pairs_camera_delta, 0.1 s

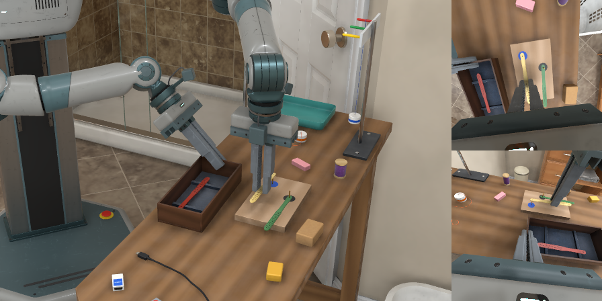R -16 26 1588, 64 76 11, -38 44 -81, 4. L 76 74 1474, -1 86 51, 92 21 -34, 11. Camera 830, 2 -87 -48

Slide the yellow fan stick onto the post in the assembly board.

R: position x=+0 y=+0 z=+0 rotation rx=+0.0 ry=-0.1 rz=+0.0 grip=+1 | L: position x=+0 y=+1 z=+2 rotation rx=+0.2 ry=+0.0 rz=-0.1 grip=-3
